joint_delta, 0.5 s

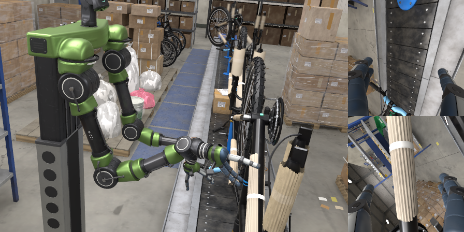R joints 0 12 112 124 33 72, 723 -291 1251, 91 -15 -39, -26 53 -81, 126, tips 0 -75 146, 12 74 147, -12 74 147. L joints 0 9 80 0 -100 0, 562 220 838, 48 0 -88, -88 0 -48, 126, tips 0 75 145, 12 -74 147, -12 -74 147. Torso joints 739. Camera 572 -1315 1855, -11 92 -38, 99 15 8

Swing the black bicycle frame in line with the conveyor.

R477422669570570394500t500500500i500500500m500500500 L500501498500501500500
